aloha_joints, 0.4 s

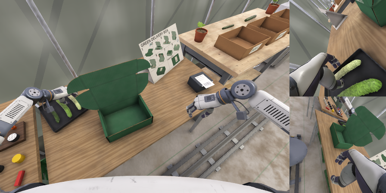R joints 22 64 -32 112 92 -67 -50, 422 -258 953, -2 -1 -100, 19 98 -1, 44, tips 15 17 124, 24 76 125, 7 77 125, -10 40 66, -22 39 60. L joints 26 55 -33 64 100 -42 -72, 593 468 846, 24 6 -97, -72 68 -14, 44, tips 15 -17 124, 24 -76 125, 6 -76 125, -10 -40 66, -21 -39 59. Torso joints 788. Base. Head 0 53. Camera 125 0 1492, 61 0 -79, 0 -100 0
[0.461, 0.958, -0.573, 1.117, 1.751, -0.734, -1.265, 0.46, 0.015, -0.017, 0.124, 0.024, -0.076, 0.125, 0.006, -0.076, 0.125, -0.010, -0.040, 0.066, -0.021, -0.039, 0.059, 0.377, 1.116, -0.560, 1.961, 1.611, -1.177, -0.871, 0.46, 0.015, 0.017, 0.124, 0.024, 0.076, 0.125, 0.007, 0.077, 0.125, -0.010, 0.040, 0.066, -0.022, 0.039, 0.060, 0.788, 0.000, 0.000, 0.000, -0.001, 0.918]

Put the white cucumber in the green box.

[0.445, 0.928, -0.558, 1.068, 1.768, -0.729, -1.327, 0.45, 0.015, -0.017, 0.124, 0.024, -0.075, 0.125, 0.006, -0.076, 0.125, -0.010, -0.040, 0.066, -0.021, -0.040, 0.060, 0.378, 1.114, -0.561, 1.959, 1.611, -1.179, -0.872, 0.45, 0.015, 0.018, 0.124, 0.024, 0.077, 0.125, 0.007, 0.077, 0.125, -0.010, 0.041, 0.066, -0.021, 0.039, 0.059, 0.788, 0.000, 0.000, 0.000, 0.000, 0.918]
